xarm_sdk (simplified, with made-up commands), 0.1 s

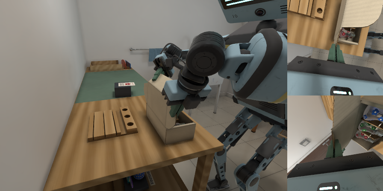R 608 -71 206, 67 58 -47, -57 0 -82, 2. L 631 149 160, 1 -45 -89, -100 0 -1, 2. Base. Camera 835 487 375, -27 -89 -38, -96 29 0
right.set_servo_cartesian([608.3, -71.4, 206.0, -119.5, 19.2, -59.8])
right.set_gripper_position(19)
left.set_servo_cartesian([631.0, 148.9, 160.4, -179.1, -27.0, -90.2])
left.set_gripper_position(15)
base.move(0.0, 0.0, 0.0)

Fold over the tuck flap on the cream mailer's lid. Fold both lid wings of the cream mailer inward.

right.set_servo_cartesian([606.4, -72.3, 200.6, -111.4, 14.6, -57.4])
right.set_gripper_position(24)
left.set_servo_cartesian([630.9, 149.4, 160.4, -179.6, -27.0, -90.0])
left.set_gripper_position(22)
base.move(0.2, -0.2, 0.0)
